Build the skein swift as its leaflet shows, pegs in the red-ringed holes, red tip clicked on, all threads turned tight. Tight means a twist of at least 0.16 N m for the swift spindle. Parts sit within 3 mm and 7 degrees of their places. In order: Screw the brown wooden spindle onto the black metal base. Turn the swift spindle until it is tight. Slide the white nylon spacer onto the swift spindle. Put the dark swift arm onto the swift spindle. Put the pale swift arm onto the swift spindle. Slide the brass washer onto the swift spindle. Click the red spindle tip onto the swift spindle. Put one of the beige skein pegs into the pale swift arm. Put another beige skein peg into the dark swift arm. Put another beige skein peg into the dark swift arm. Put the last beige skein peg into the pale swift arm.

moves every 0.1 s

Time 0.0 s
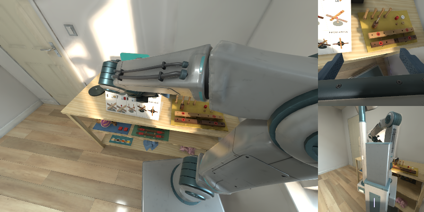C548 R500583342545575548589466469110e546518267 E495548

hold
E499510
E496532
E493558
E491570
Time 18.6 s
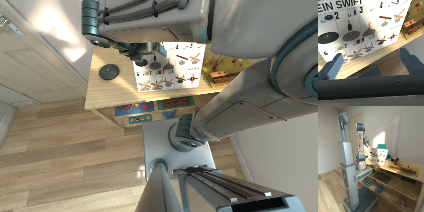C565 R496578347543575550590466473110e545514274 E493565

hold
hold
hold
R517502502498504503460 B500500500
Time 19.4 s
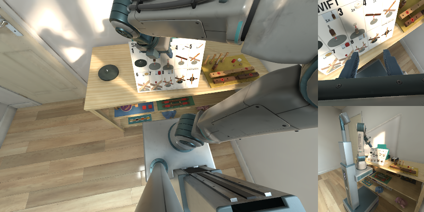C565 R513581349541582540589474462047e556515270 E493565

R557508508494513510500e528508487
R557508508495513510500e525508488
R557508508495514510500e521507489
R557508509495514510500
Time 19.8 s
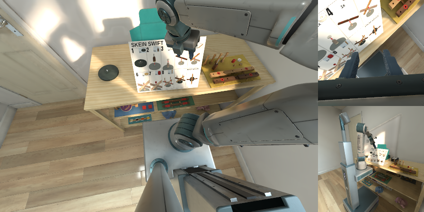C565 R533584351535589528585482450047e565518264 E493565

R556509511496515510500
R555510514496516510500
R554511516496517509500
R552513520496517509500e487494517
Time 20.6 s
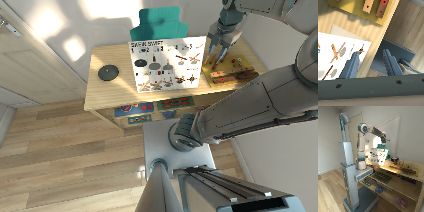C565 R574593364518598506557495418047e557516275 E493565

R520508514500509503500e490499523
R522509517500511504500e523507521
R527513521500513504500e548515523
R530518525499516505500e555520528
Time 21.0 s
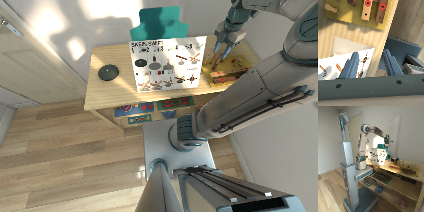C565 R583596371513599504544498410047e563518284 E493565

R532521531499519505500e551525534
R533524536499521505500e546529540
R533528539500523505500
R532531540500523505500
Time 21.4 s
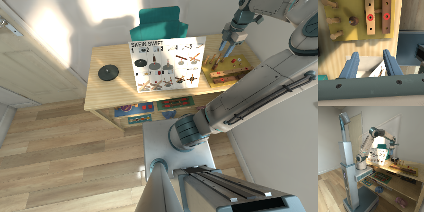C565 R596606384506600500518499402047e583529299 E493565

R528533536500520504500
R524534530500517503500
R516532520501512502500
R509528512501507501500e516520511
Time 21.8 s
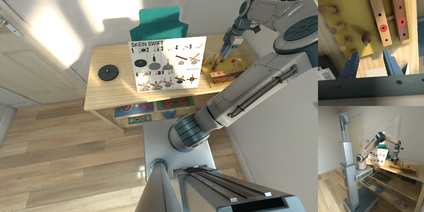C565 R606619396500600499493499400047e593542312 E493565

R504518505501503500500e512513503
hold
hold
hold
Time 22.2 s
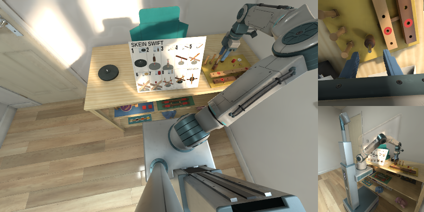C565 R607624397500600500491500400047e596545313 E493565

hold
R500511502
R499522503
R499534502
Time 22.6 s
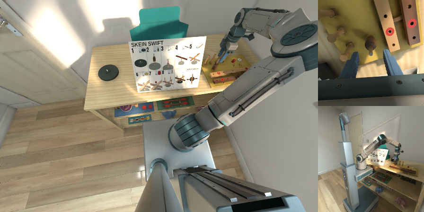C565 R607628398500600500491500400047e597547314 E493565

R500537501
R500536499
R500532500
R500524500e511514502
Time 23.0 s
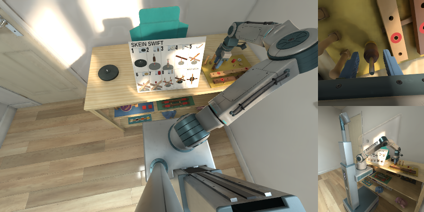C565 R607643398500600500491500400047e601553317 E493565

R499518500e510513501
R500510500
hold
hold
R500499500500500500460
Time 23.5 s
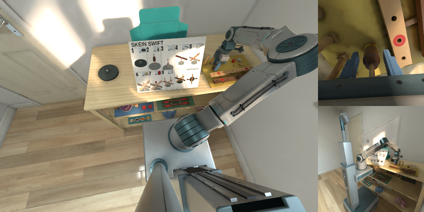C565 R607647398500600500491500400047e603556317 E493565

R500499500500500500460
R500499500500500500460
hold
hold
R500500500500500500463
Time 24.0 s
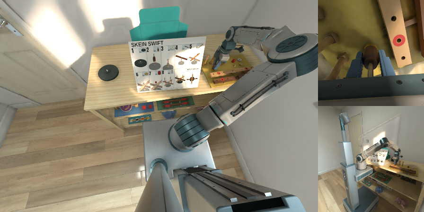C565 R607646398500600500491500400029e603556317 E493565

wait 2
R500498500
R500487500
R500475500
R500469500
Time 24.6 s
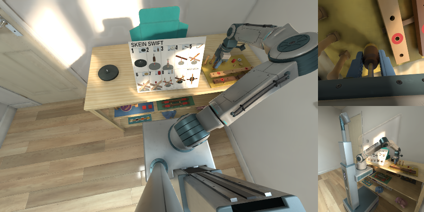C565 R607642398500600500491500400029e602554316 E493565

R500474500
R500484500
hold
R500499500
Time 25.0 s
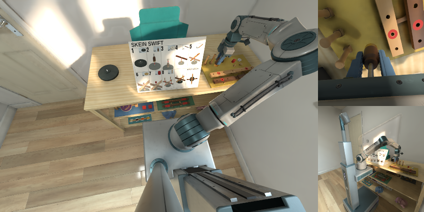C565 R607635398500600500491500400029e601552314 E493565

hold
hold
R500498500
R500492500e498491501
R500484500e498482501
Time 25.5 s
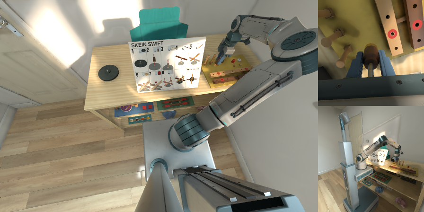C565 R607634398500600500491500400029e601552314 E493565

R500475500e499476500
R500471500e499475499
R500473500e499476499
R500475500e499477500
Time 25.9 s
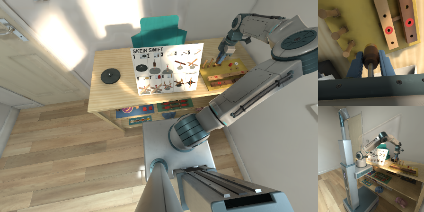C565 R607633398500600500491500400029e600552314 E493565

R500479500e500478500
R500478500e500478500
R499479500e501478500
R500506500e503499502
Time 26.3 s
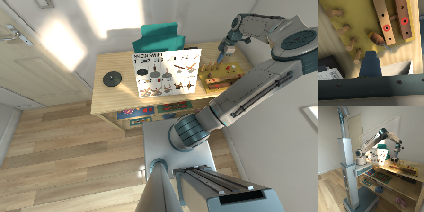C565 R607633398500600500491500400000e600552314 E493565

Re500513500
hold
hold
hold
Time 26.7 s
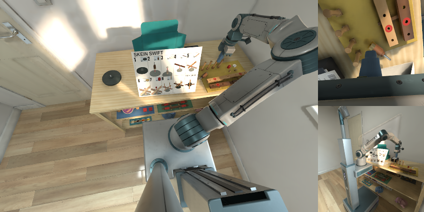C565 R607633398500600500491500400000e601551315 E493565

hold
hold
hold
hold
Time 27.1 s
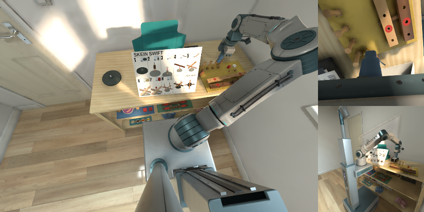C565 R607633398500600500491500400000e600551315 E493565

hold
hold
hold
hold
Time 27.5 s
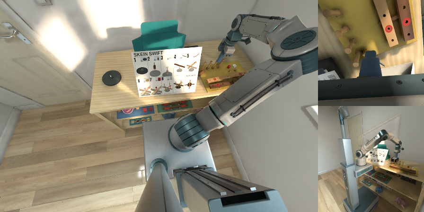C565 R607633398500600500491500400000e600551314 E493565

hold
hold
R495503500501493501540
R490506500503485502540
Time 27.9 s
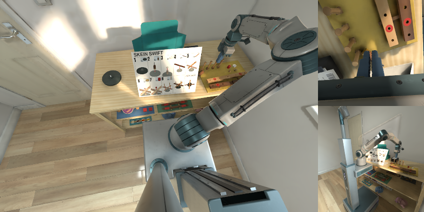C565 R606634398499600501496501400019e601551314 E493565

R486508500504480502539
R486508500504480502500
R485509501503480502500
R486510501504480502500
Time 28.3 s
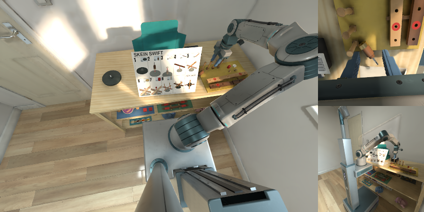C565 R600638399496600505524506403043e604553312 E493565

R486511500504479502500
R486512500504480502500
R485515501504480501500
R485518502505480501500
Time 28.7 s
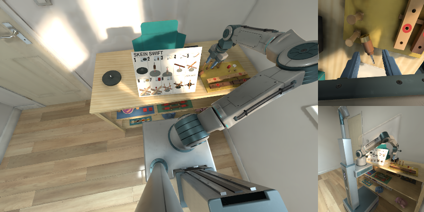C565 R595643399492599509550512414043e607557311 E493565

R485524502505482501500e506513502
R487529502504486501500
R490529503502491500500
R495525503
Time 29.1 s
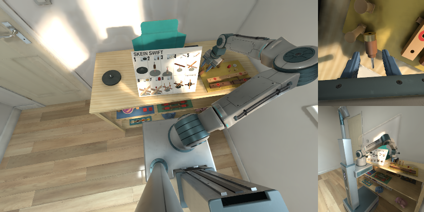C565 R590653400490599512564515425043e610562313 E493565

R499515502
hold
R500500500
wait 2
R499508501
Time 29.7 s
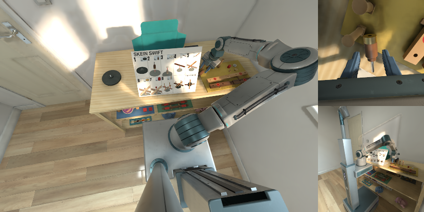C565 R590656400490599512564515425043e610564314 E493565

R498516502500501501500
R497520502
R498518502500501500500
R498515501
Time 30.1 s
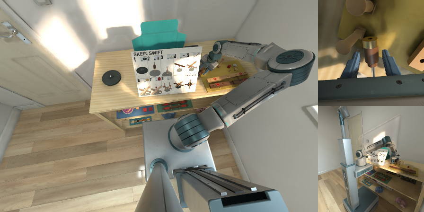C565 R589662401490599512563516424043e611568317 E493565

R499513501
R500507501
hold
hold
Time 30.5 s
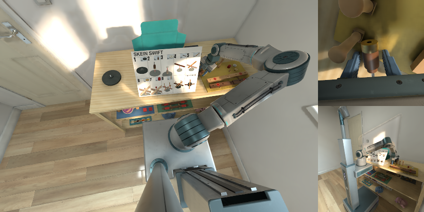C565 R589666402490599512563516424043e611570318 E493565

R499500500500500500460
R499500500500500500460
R500500500500500500466
hold
R500498499
